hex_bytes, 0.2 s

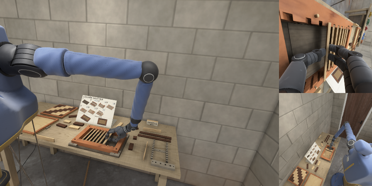R -200 731 958, -76 63 16, -62 -77 12, 2, tips 0 -9 175, 15 16 177, -15 15 178. Base. Camera 790, 3 29 96, 100 -9 0

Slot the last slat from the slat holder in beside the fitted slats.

8017FC81F80B7FE7FCFFF800800800800800800800800800800800800
